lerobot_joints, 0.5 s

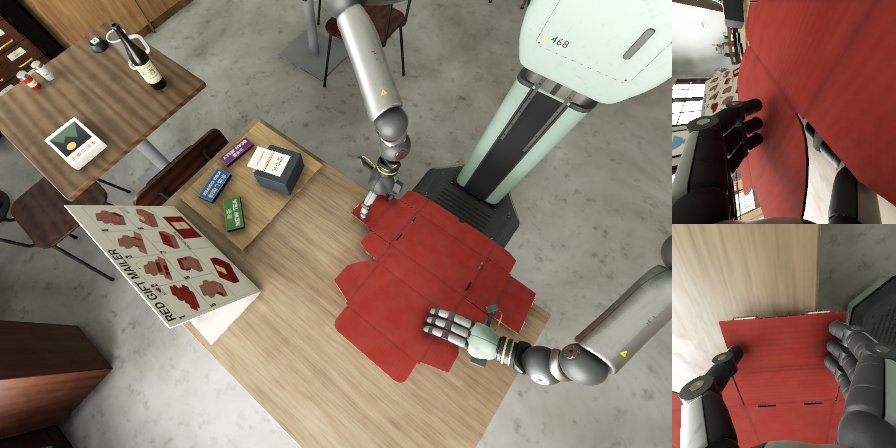R joints 90 44 -120 111 -54 -23 -29, 510 -224 29, 26 1 -97, -97 0 -26, 99, tips 0 -58 145, 23 58 146, 0 58 146, -23 57 147. L joints 58 26 -71 39 -45 42 24, 698 106 49, 23 -88 -41, -10 40 -91, 50, tips 0 34 145, 23 -33 146, 0 -33 147, -23 -33 147. Torso joints 769. Base. Camera 865 -19 894, -24 -28 -93, -64 77 -6
{"right_j1.pos": 90.1, "right_j2.pos": 44.5, "right_j3.pos": -120.0, "right_j4.pos": 110.6, "right_j5.pos": -53.8, "right_j6.pos": -23.3, "right_j7.pos": -28.5, "right_grip.pos": 78, "right_thumb_x.pos": 0.0, "right_thumb_y.pos": -58.2, "right_thumb_z.pos": 145.2, "right_index_x.pos": 23.0, "right_index_y.pos": 58.4, "right_index_z.pos": 146.2, "right_middle_x.pos": 0.0, "right_middle_y.pos": 58.2, "right_middle_z.pos": 146.4, "right_ring_x.pos": -23.0, "right_ring_y.pos": 57.0, "right_ring_z.pos": 146.6, "left_j1.pos": 57.9, "left_j2.pos": 26.3, "left_j3.pos": -71.3, "left_j4.pos": 39.2, "left_j5.pos": -45.0, "left_j6.pos": 42.0, "left_j7.pos": 24.1, "left_grip.pos": 39, "left_thumb_x.pos": 0.0, "left_thumb_y.pos": 34.4, "left_thumb_z.pos": 145.2, "left_index_x.pos": 23.0, "left_index_y.pos": -33.1, "left_index_z.pos": 146.4, "left_middle_x.pos": 0.0, "left_middle_y.pos": -32.8, "left_middle_z.pos": 146.7, "left_ring_x.pos": -23.0, "left_ring_y.pos": -32.7, "left_ring_z.pos": 146.6, "t1.pos": 768.8, "forward.pos": 0.0, "left.pos": 0.0, "turn_left.pos": 0.0}

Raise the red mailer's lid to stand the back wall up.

{"right_j1.pos": 90.4, "right_j2.pos": 44.9, "right_j3.pos": -119.9, "right_j4.pos": 111.6, "right_j5.pos": -54.0, "right_j6.pos": -24.2, "right_j7.pos": -28.1, "right_grip.pos": 55, "right_thumb_x.pos": 0.0, "right_thumb_y.pos": -37.5, "right_thumb_z.pos": 145.7, "right_index_x.pos": 23.0, "right_index_y.pos": 43.0, "right_index_z.pos": 147.2, "right_middle_x.pos": 0.0, "right_middle_y.pos": 42.1, "right_middle_z.pos": 147.3, "right_ring_x.pos": -23.0, "right_ring_y.pos": 44.3, "right_ring_z.pos": 147.6, "left_j1.pos": 58.1, "left_j2.pos": 26.2, "left_j3.pos": -71.4, "left_j4.pos": 38.9, "left_j5.pos": -45.0, "left_j6.pos": 42.2, "left_j7.pos": 24.1, "left_grip.pos": 29, "left_thumb_x.pos": 0.0, "left_thumb_y.pos": 26.2, "left_thumb_z.pos": 145.2, "left_index_x.pos": 23.0, "left_index_y.pos": -25.5, "left_index_z.pos": 146.4, "left_middle_x.pos": 0.0, "left_middle_y.pos": -25.2, "left_middle_z.pos": 146.7, "left_ring_x.pos": -23.0, "left_ring_y.pos": -25.1, "left_ring_z.pos": 146.6, "t1.pos": 768.6, "forward.pos": -0.2, "left.pos": -0.1, "turn_left.pos": 0.0}
